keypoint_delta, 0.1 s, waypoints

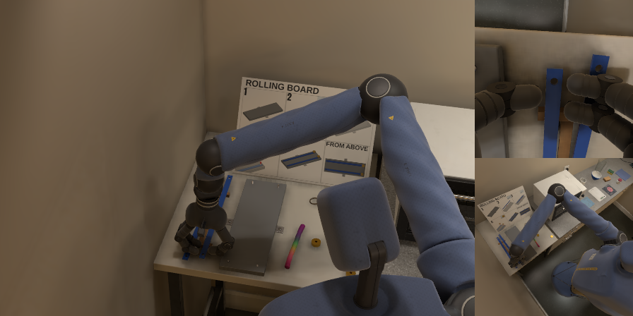R -93 1512 1447, -8 100 -1, -97 -7 22, 22, tips 0 -23 159, 15 21 160, -15 21 160. Base. Camera 1527, 0 63 78, 100 0 0

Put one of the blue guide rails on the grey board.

R499498500497500502506500501t500500500i500500500m500500500 B500500500
